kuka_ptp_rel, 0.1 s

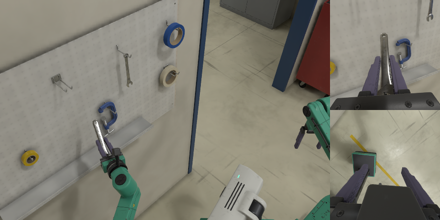R joints -26 139 42 73 131 -106 18, 458 -339 1248, 0 0 -100, 0 -100 0, 80. L joints 78 134 -58 143 41 -44 -112, 397 488 1328, 87 48 -12, 48 -88 -7, 21. Torso joints 787. Camera -367 233 2291, 70 1 -71, 2 -100 0

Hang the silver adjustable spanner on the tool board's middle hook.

R: PTP_REL {A1 0.02, A2 -0.03, A3 -0.01, A4 0.05, A5 0.00, A6 0.01, A7 0.02}
L: PTP_REL {A1 -2.14, A2 -1.16, A3 6.34, A4 -2.46, A5 4.54, A6 -3.78, A7 -2.04}
L: GRIP(0.0)
